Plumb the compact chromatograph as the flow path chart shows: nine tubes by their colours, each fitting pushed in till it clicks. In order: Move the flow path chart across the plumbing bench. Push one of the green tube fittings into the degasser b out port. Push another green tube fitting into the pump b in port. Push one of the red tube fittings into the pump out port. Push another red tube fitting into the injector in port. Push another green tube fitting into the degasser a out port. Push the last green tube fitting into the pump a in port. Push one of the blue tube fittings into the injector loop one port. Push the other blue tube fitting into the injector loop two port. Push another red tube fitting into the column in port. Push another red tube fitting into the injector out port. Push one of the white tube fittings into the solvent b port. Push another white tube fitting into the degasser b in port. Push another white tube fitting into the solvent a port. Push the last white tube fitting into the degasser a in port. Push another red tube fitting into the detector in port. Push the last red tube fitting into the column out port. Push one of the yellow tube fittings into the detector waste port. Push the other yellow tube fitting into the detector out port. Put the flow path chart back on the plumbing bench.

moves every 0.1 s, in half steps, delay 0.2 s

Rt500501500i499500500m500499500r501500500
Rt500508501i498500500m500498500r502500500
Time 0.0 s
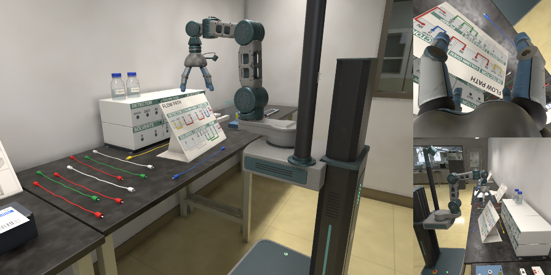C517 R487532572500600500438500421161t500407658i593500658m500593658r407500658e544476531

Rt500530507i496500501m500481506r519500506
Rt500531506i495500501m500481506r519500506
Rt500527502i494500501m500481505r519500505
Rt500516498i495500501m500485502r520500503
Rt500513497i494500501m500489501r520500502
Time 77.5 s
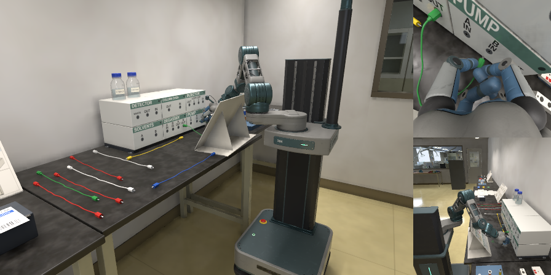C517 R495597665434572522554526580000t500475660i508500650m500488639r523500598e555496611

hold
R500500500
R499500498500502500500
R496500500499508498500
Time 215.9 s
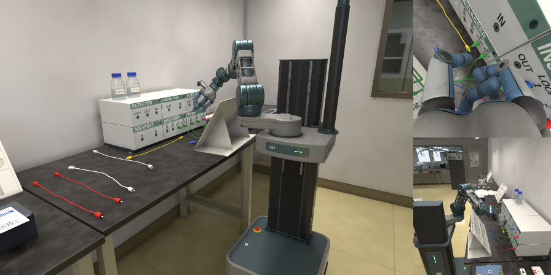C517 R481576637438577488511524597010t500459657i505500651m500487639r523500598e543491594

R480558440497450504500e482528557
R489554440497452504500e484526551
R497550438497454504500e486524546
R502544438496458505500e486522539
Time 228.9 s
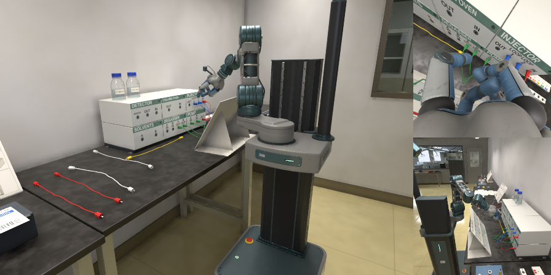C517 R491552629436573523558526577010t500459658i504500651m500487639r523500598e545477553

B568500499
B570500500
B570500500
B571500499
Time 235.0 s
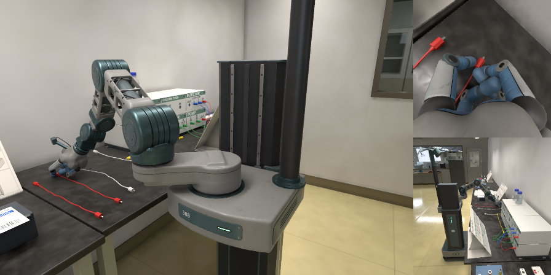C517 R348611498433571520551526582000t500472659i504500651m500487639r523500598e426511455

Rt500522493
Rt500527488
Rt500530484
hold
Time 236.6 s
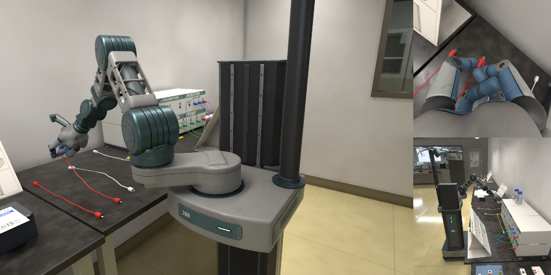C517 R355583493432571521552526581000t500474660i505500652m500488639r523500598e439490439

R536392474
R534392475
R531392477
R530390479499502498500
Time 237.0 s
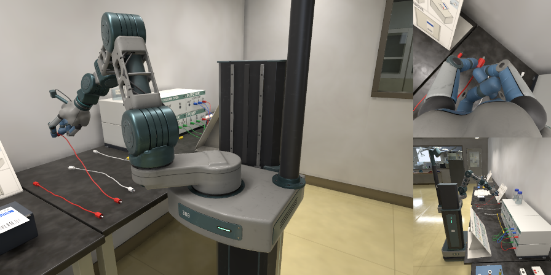C517 R363560488433571522553526581000t500474660i505500652m500488639r523500598e450481426

R528388480
R526390481499502498500
R523396483
R516414487
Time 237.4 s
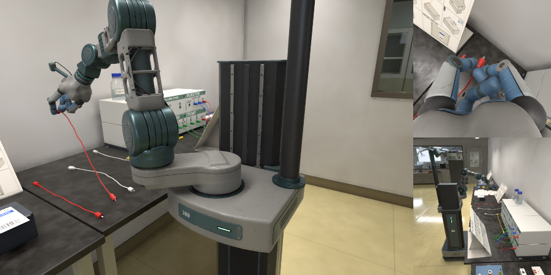C517 R369537483433571522554526580000t500474660i505500652m500488639r523500598e458477416

R511436492
R505464497499502498500
R502486499
hold
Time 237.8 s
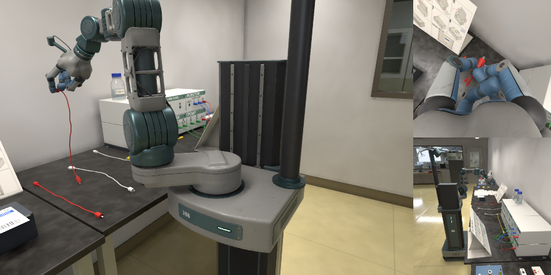C517 R373521481434572523555525580000t500474660i505500652m500488639r523500598e460476413

hold
hold
hold
B496500500
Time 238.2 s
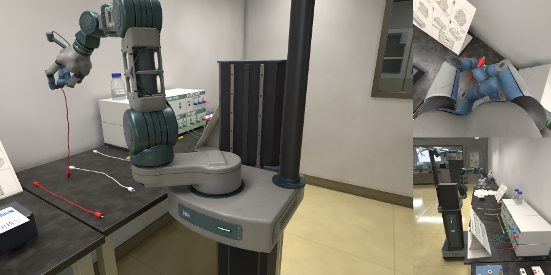C517 R373520481434572523555525579000t500474660i505500652m500488639r523500598e460476413

B488500500
B479500500
B469500500
B460500501
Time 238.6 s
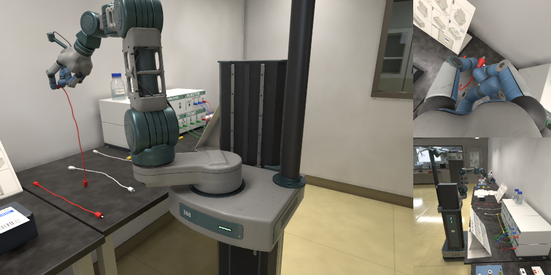C517 R374520484434572523556525579000t500474660i505500652m500488639r523500598e463476417

B452500501
B446500501
B440500501
B436500501
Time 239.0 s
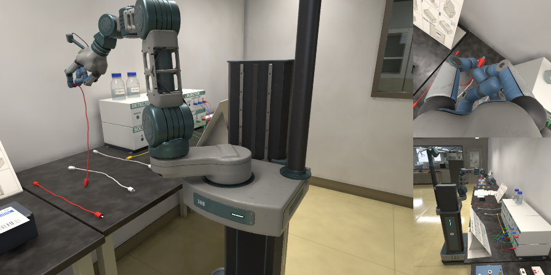C517 R383520497434572523555525579000t500474660i505500652m500488639r523500598e471476429

B434500501
B433500501
B433500501
B435500501
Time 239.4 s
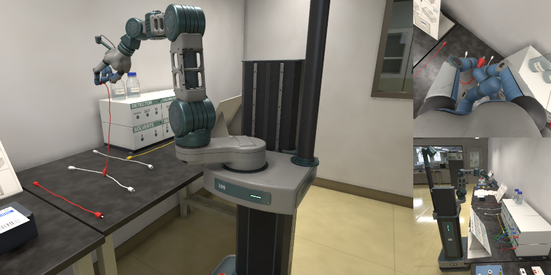C517 R401520522434572523555525580000t500474660i505500652m500488639r523500598e491476458

B438500501
B443500501
B450500501
B457500501
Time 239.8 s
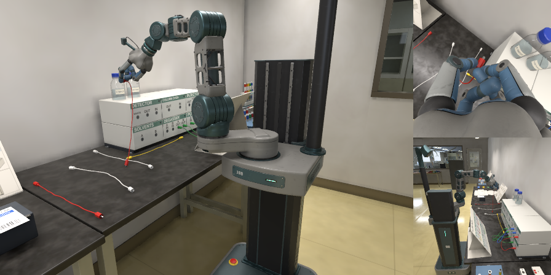C517 R416520545434572522555525580000t500474660i505500652m500488639r523500598e506476480

B465500501
B474500500
B484500500
hold
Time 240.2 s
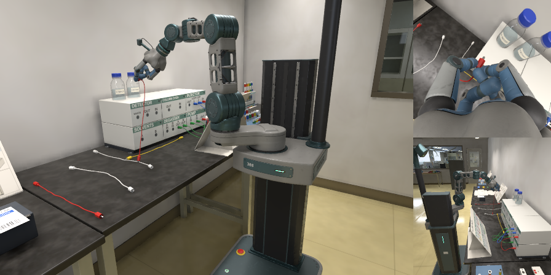C517 R426520560434572522555525580000t500474660i505500652m500488639r523500598e515476494

hold
hold
hold
hold
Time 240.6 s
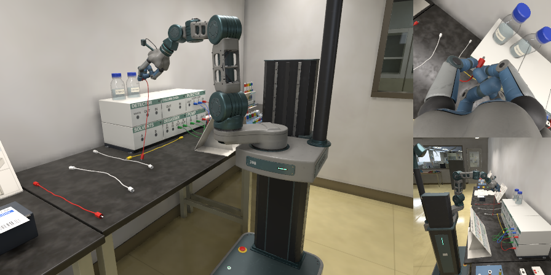C517 R427520561434572522555525580000t500474660i505500652m500488639r523500598e516476495

hold
hold
R513506520
R525514543
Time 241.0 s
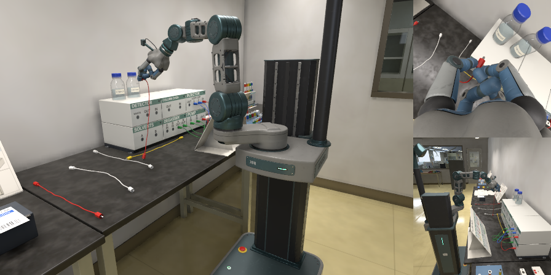C517 R427520562434572522555525580000t500474660i505500652m500488639r523500598e516476495

R541524569
R552532581
R564538584
R573542579
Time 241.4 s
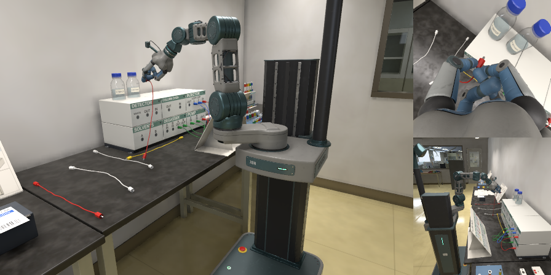C517 R433524572434572522555525580000t500474660i505500652m500488639r523500598e515476502

R582546565
R587548554
R593550544
R594552541
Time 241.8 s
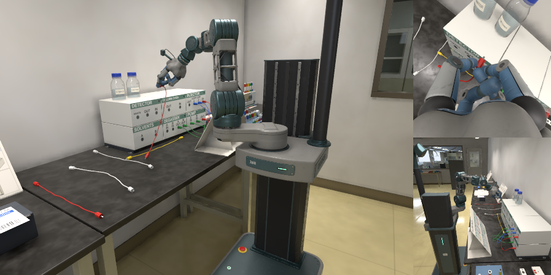C517 R449533588434572522555525580000t500474660i505500652m500488639r523500598e517477512

R594554541
R591554545
R581554550
R566554560497500499500
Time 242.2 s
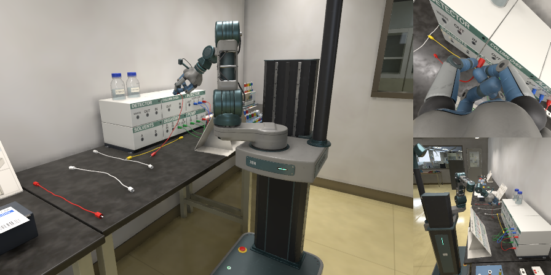C517 R466543596434572523555525580000t500474660i505500652m500488639r523500598e521478519

R545554569
R527552576
R509548577
R495544573
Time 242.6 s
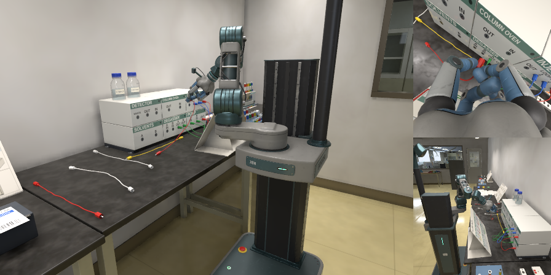C517 R480556610434572521554526580000t500474660i505500652m500488639r523500598e528483539

R480536565
R466528556
R459520547
R461514537
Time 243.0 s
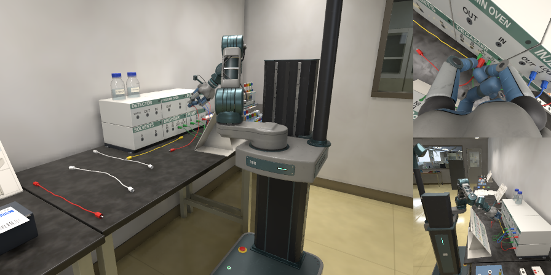C517 R478564625434572521554526580000t500474660i505500652m500488639r523500598e528490553

R474506520
hold
R500498500
hold
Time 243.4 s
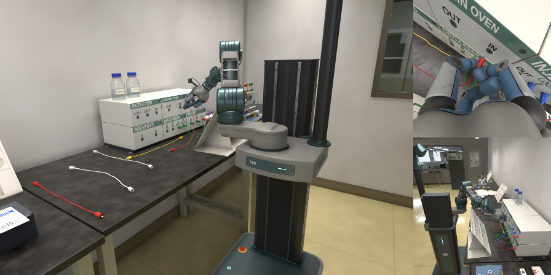C517 R472567631434572521554526580000t500474660i505500652m500488639r523500598e526493557

hold
hold
hold
R495500503500504500500
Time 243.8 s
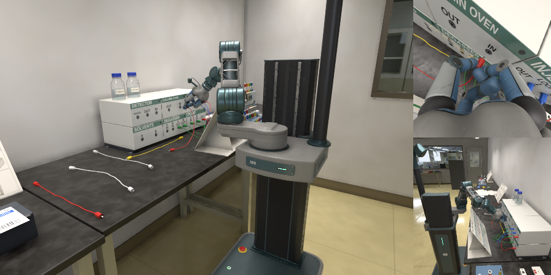C517 R472567631434572522555526580000t500474660i505500652m500488639r523500598e526492557

R489500506500510500500
R488500507499512498500
R488498507499508498500
R489498508500504500500
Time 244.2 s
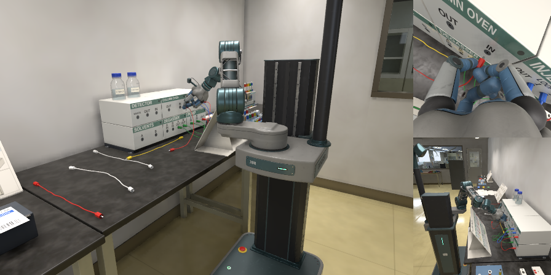C517 R471567632435572524558526577000t500474660i505500652m500488639r523500598e524492556

R491500509
R492500506
R492498506
hold
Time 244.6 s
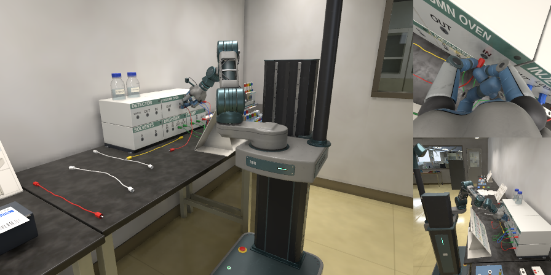C517 R469567634436572526560526575000t500474660i505500652m500488639r523500598e523493556

hold
hold
R492498506502504499500
R490498507502506499500
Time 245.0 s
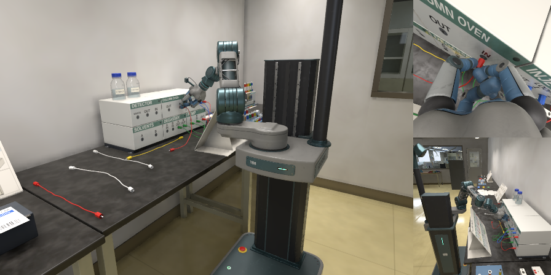C517 R468567634436573526560526576000t500474660i505500652m500488639r523500598e523493557

R489498508
R488500511
R486500512
R486498512
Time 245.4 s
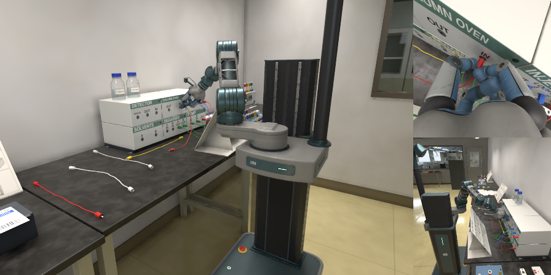C517 R468567634437573527562526574000t500474660i505500651m500488639r523500598e522493556

hold
hold
R493498508
R494498505
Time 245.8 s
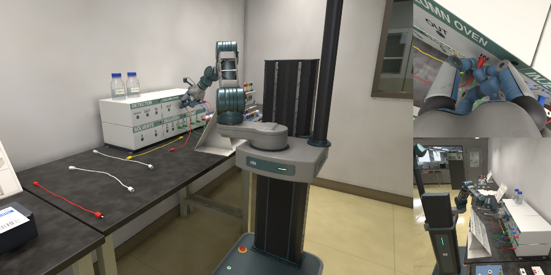C517 R467567635437573527562526574000t500474660i505500651m500488639r523500598e522493557

R500500500501500502500
R504500498
R504500498500500500500
hold
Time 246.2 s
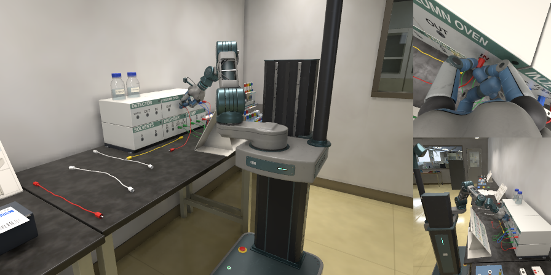C517 R467567635437573527561526575000t500474660i505500652m500488639r523500598e522493556

hold
Rt500486498i485500489
Rt500490496
Rt500490496
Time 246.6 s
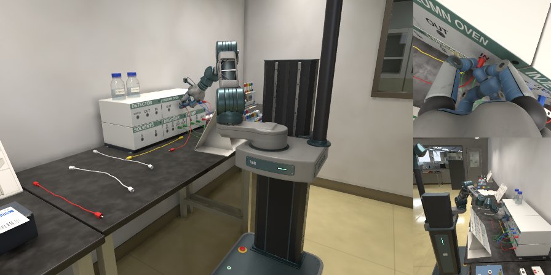C517 R467567635437573527561526575000t500473659i505500652m500488639r523500598e522493556

Rt500484498
Rt500490501
Rt500496502
Rt500503501
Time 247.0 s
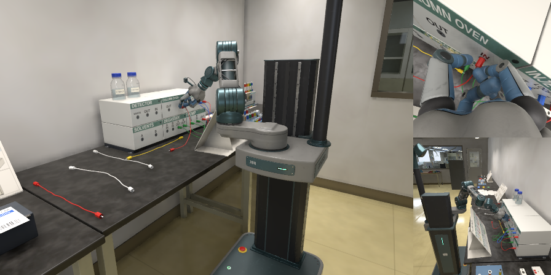C517 R467567635437573527561526575014t500455656i504500651m500487639r523500598e522493556

hold
Rt500502500
hold
hold
R509484491500496500500
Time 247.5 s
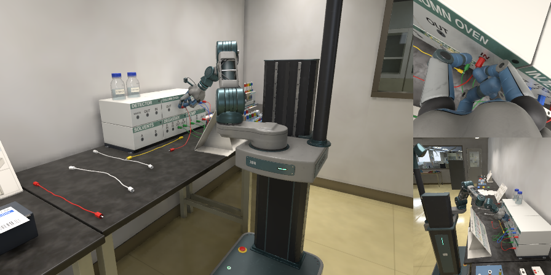C517 R467567635437573527561526575010t500458657i504500651m500487639r523500598e522493556

R515470476500492500500
R505466454501486502500
R487472432501480502500
R469482419500476500500
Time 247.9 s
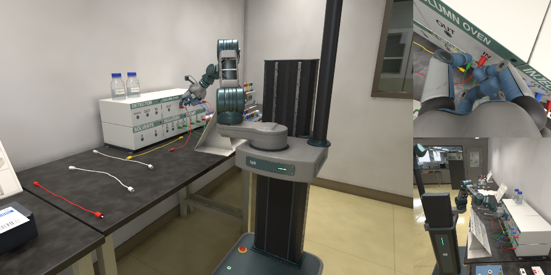C517 R469562630435572524557526578010t500459657i504500651m500487639r523500598e524490553

R458488411500474500500
R455494411500474500500
R452494410500472500500
R453494412497472499500
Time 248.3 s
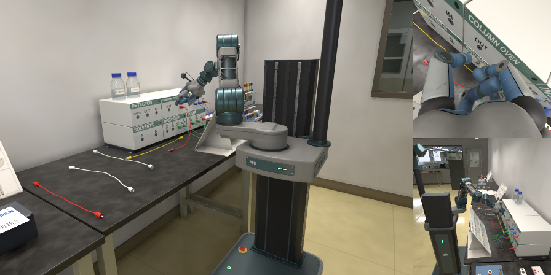C517 R461559611432572513542525587010t500459657i504500651m500487639r523500598e521486544

R455496411497472499500
R454498409500472500500
R452498410500472500500
R452498410498472501500
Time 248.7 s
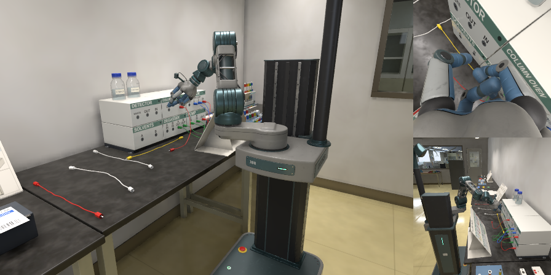C517 R453558594431572500527525593010t500459657i504500651m500487639r523500598e519484539

R453500412498470501500
R453500412500472500500
R456500417500474500500
R465500430498478501500
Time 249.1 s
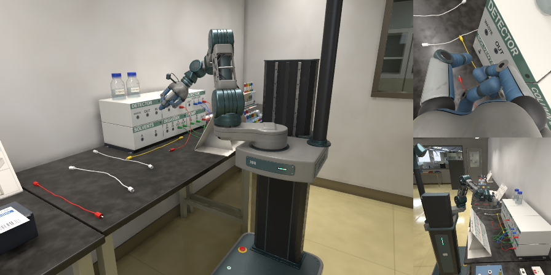C517 R442558572433572484505525597010t500459657i504500651m500487639r523500598e514483531

R476500450498484501500
R486500473500490500500
hold
hold
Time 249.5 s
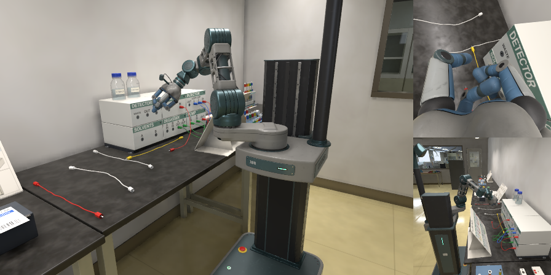C517 R437558561435572476493526596010t500459657i504500651m500487639r523500598e511482528

hold
hold
B498500500
B491500500
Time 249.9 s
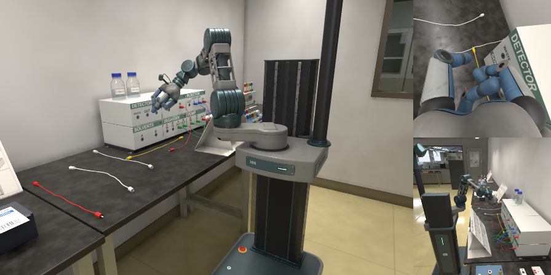C517 R437558561435572476492525596010t500459657i504500651m500487639r523500598e511483528

B481500500
B471500500
B463500500
B455500500
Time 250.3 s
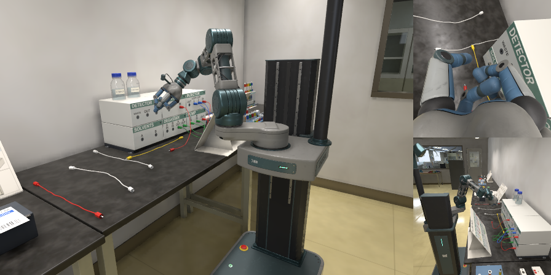C517 R441558567435572476492525596010t500459657i504500651m500487639r523500598e515483534

B448500500
B441500500
B437500500
B434500500
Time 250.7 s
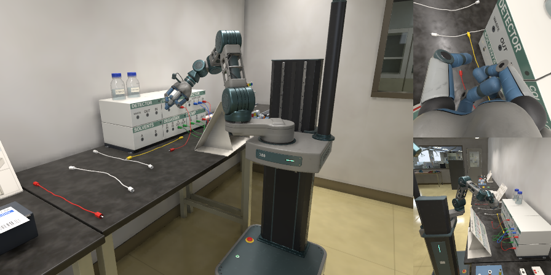C517 R454558586435572476492525596010t500459657i504500651m500487639r523500598e528483553

B433500500
B432500500
B433500500
B436500500
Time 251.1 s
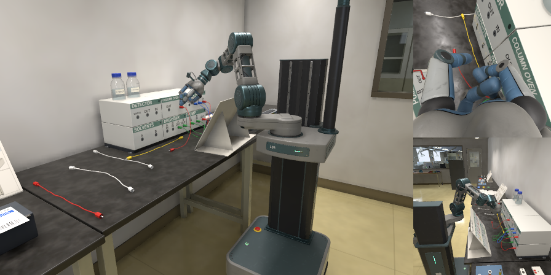C517 R470558611435572476492525596010t500459657i504500651m500487639r523500598e544483578

B441500500
B447500500
B453500500
B461500500
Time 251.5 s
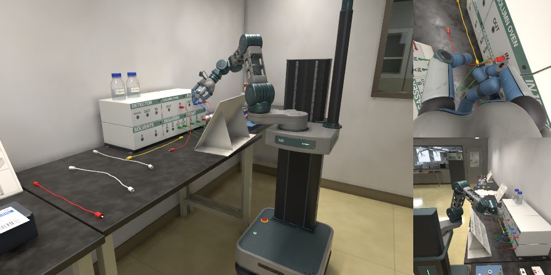C517 R485558633435572476492526596010t500459657i504500651m500487639r523500598e559483600

B470500500
B479500500
B489500500
hold
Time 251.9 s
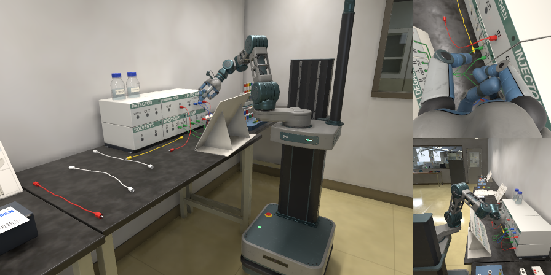C517 R492558644435572476492526596010t500459657i504500651m500487639r523500598e566483611

hold
hold
hold
hold
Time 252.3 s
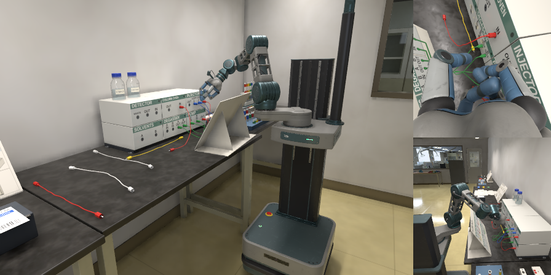C517 R493558645435572476492525596010t500459657i504500651m500487639r523500598e567483612

hold
R490500481500494500500
R476500458500488500500
R461500435500482500500
